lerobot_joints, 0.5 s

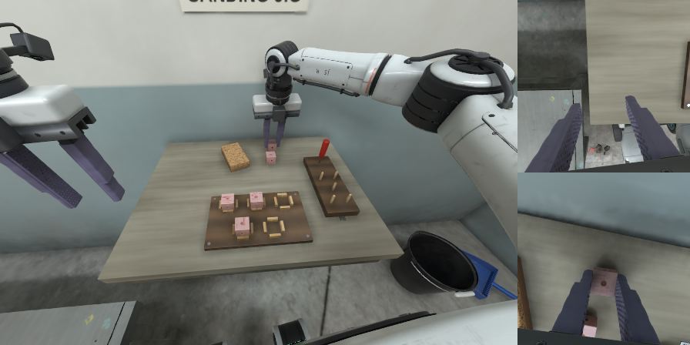R joints 102 21 -101 60 -84 82 -137, 634 -167 27, 18 -1 -98, -8 -100 -1, 29. L joints 113 50 -85 110 113 -106 63, 389 218 138, 0 0 -100, 0 -100 0, 57. Torso joints 196. Base. Head -12 44. Camera 150 -17 369, 70 -15 -69, -21 -98 0
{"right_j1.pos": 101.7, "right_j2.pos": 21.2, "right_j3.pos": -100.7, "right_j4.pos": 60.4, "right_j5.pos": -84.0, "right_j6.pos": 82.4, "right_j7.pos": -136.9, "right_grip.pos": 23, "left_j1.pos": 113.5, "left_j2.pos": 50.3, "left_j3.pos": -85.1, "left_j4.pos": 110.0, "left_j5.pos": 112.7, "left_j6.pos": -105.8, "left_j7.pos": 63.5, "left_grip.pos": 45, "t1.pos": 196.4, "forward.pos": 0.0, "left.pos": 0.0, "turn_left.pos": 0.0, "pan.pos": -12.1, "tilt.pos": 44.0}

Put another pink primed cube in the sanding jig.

{"right_j1.pos": 105.1, "right_j2.pos": 22.6, "right_j3.pos": -99.4, "right_j4.pos": 63.8, "right_j5.pos": -82.9, "right_j6.pos": 85.7, "right_j7.pos": -135.1, "right_grip.pos": 13, "left_j1.pos": 113.5, "left_j2.pos": 50.2, "left_j3.pos": -85.1, "left_j4.pos": 110.0, "left_j5.pos": 112.7, "left_j6.pos": -105.8, "left_j7.pos": 63.5, "left_grip.pos": 45, "t1.pos": 196.4, "forward.pos": -0.1, "left.pos": 0.0, "turn_left.pos": 0.0, "pan.pos": -12.0, "tilt.pos": 44.0}
